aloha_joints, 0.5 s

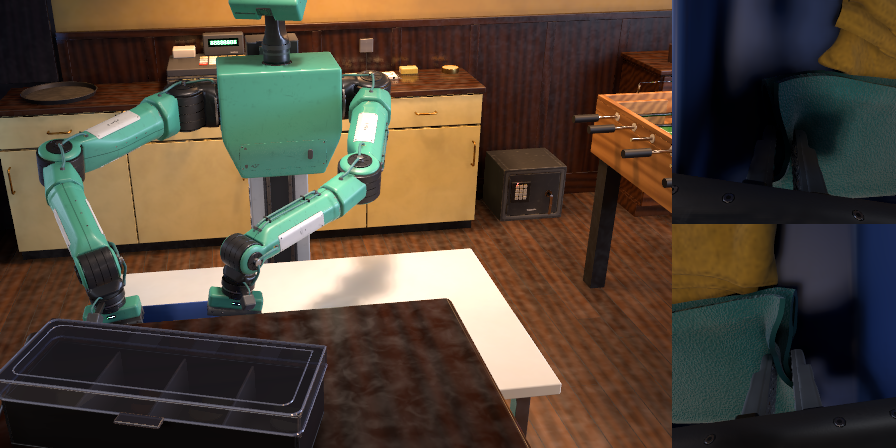R joints 82 47 -99 68 -81 71 -162, 700 -393 27, 0 15 -99, 0 -99 -15, 15. L joints 77 -12 -91 42 83 -70 53, 698 -181 27, 8 -20 -98, -1 -98 20, 15. Torso joints 636. Base. Camera 2127 -165 954, -90 14 -42, 16 99 -1
[1.343, -0.205, -1.580, 0.727, 1.454, -1.214, 0.925, 0.14, 1.439, 0.821, -1.730, 1.179, -1.418, 1.245, -2.822, 0.13, 0.636, 0.000, 0.000, 0.000]

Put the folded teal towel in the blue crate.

[1.389, -0.127, -1.558, 0.854, 1.460, -1.263, 0.977, 0.24, 1.485, 0.859, -1.712, 1.189, -1.407, 1.307, -2.847, 0.23, 0.636, 0.000, 0.000, 0.000]
